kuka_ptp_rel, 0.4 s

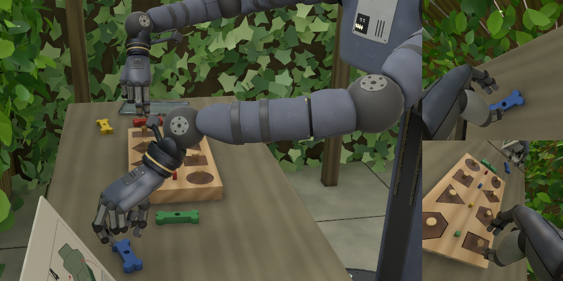R joints 59 58 -65 79 106 -63 -59, 562 -314 103, 0 0 -100, 37 93 0, 29, tips 14 25 124, 23 69 125, 6 69 125, -10 41 66, -22 39 59. L joints 67 19 -76 52 42 -50 46, 747 155 56, 4 -1 -100, -100 -4 -4, 33, tips 15 -23 124, 24 -71 126, 7 -71 126, -10 -40 66, -22 -39 60. Torso joints 721. Base. Camera 933 959 594, -37 -84 -40, -92 40 1

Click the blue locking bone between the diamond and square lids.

R: PTP_REL {A1 -0.01, A2 0.05, A3 0.00, A4 0.11, A5 -0.02, A6 0.04, A7 0.05}
R: GRIP(29.2)
L: PTP_REL {A1 -2.13, A2 -1.89, A3 0.03, A4 -4.31, A5 -1.07, A6 3.61, A7 -0.56}
L: GRIP(24.7)
L: SET_thumb({thumb_x 0.4, thumb_y -4.1, thumb_z -0.5})
L: SET_index({index_x -0.1, index_y 5.9, index_z -0.1})
L: SET_middle({middle_x 0.0, middle_y 6.3, middle_z -0.3})
